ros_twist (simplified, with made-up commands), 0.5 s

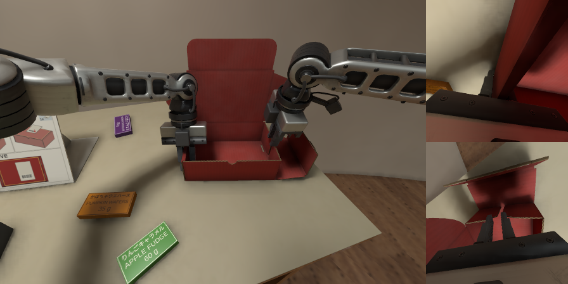R 440 -238 76, 20 -3 -98, -97 14 -20, 18. L 432 4 18, -34 4 -94, -16 -99 2, 16. Base. Head -10 42. Camera 117 -13 378, 74 -13 -66, -17 -99 0

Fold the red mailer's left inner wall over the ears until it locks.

right_twist: {linear: {x: -0.005, y: -0.011, z: 0.050}, angular: {x: -0.01, y: -0.01, z: 0.00}}
right_gripper: {position: 0.033}
left_twist: {linear: {x: 0.000, y: -0.001, z: 0.033}, angular: {x: 0.00, y: 0.00, z: 0.00}}
left_gripper: {position: 0.013}
cmd_vel: {linear: {x: 0.000, y: 0.000}, angular: {z: 0.000}}
head: {pan: 0.00, tilt: 0.00}
